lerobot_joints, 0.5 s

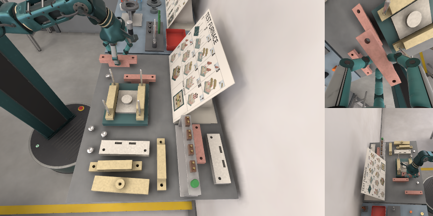R joints -42 12 94 16 -69 156, 380 315 151, 0 1 -100, -41 -91 -1, 33, tips 0 -22 152, 26 15 153, -19 11 151. Torso joints 811. Base. Camera 807 -37 605, -26 47 -85, 83 56 5
{"j1.pos": -42.3, "j2.pos": 12.2, "j3.pos": 94.5, "j4.pos": 16.4, "j5.pos": -69.5, "j6.pos": 156.2, "grip.pos": 22, "thumb_x.pos": 0.0, "thumb_y.pos": -21.9, "thumb_z.pos": 151.5, "index_x.pos": 26.3, "index_y.pos": 15.2, "index_z.pos": 152.8, "middle_x.pos": -19.3, "middle_y.pos": 11.1, "middle_z.pos": 151.0, "t1.pos": 811.4, "forward.pos": 0.0, "left.pos": 0.0, "turn_left.pos": 0.0}

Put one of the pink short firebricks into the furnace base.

{"j1.pos": -33.5, "j2.pos": 18.4, "j3.pos": 93.2, "j4.pos": 20.6, "j5.pos": -77.0, "j6.pos": 149.9, "grip.pos": 12, "thumb_x.pos": 1.0, "thumb_y.pos": -14.3, "thumb_z.pos": 148.2, "index_x.pos": 9.2, "index_y.pos": 4.1, "index_z.pos": 144.7, "middle_x.pos": -9.0, "middle_y.pos": 8.5, "middle_z.pos": 146.8, "t1.pos": 811.4, "forward.pos": 0.0, "left.pos": 0.0, "turn_left.pos": 0.0}
